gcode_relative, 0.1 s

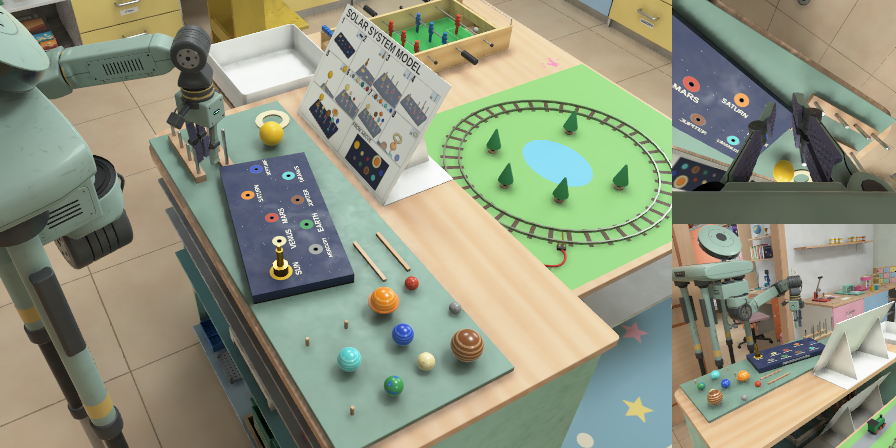R 546 143 129, 0 0 -100, -28 96 0, 20. Base. Camera -17 -914 1029, 48 55 -69, 75 -66 0

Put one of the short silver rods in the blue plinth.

G91 G1 X2.9 Y19.9 Z-5.6 A-0.2 B-0.3 C3.3 S20.4
